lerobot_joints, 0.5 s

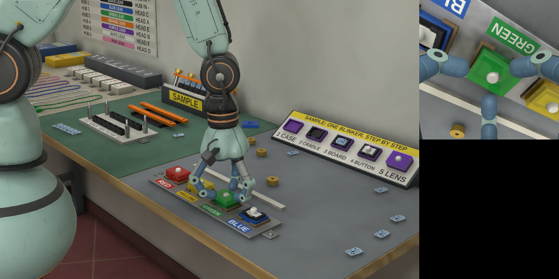R joints 35 26 128 7 16 -131, 292 -239 826, 2 -8 -100, 1 100 -8, 43, tips 0 -30 133, 26 15 133, -26 15 132. Torso joints 253. Base. Camera -369 -965 1327, 60 71 -36, 76 -65 0
{"j1.pos": 34.7, "j2.pos": 25.6, "j3.pos": 127.7, "j4.pos": 7.3, "j5.pos": 15.8, "j6.pos": -130.8, "grip.pos": 31, "thumb_x.pos": 0.0, "thumb_y.pos": -29.5, "thumb_z.pos": 132.6, "index_x.pos": 25.6, "index_y.pos": 15.2, "index_z.pos": 132.6, "middle_x.pos": -25.8, "middle_y.pos": 14.9, "middle_z.pos": 132.5, "t1.pos": 253.3, "forward.pos": 0.0, "left.pos": 0.0, "turn_left.pos": 0.0}

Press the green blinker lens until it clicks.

{"j1.pos": 36.3, "j2.pos": 25.9, "j3.pos": 125.3, "j4.pos": 13.8, "j5.pos": 21.9, "j6.pos": -138.4, "grip.pos": 26, "thumb_x.pos": 0.0, "thumb_y.pos": -27.1, "thumb_z.pos": 132.1, "index_x.pos": 23.9, "index_y.pos": 13.7, "index_z.pos": 132.1, "middle_x.pos": -24.4, "middle_y.pos": 13.9, "middle_z.pos": 132.0, "t1.pos": 253.3, "forward.pos": 0.0, "left.pos": 0.0, "turn_left.pos": 0.0}
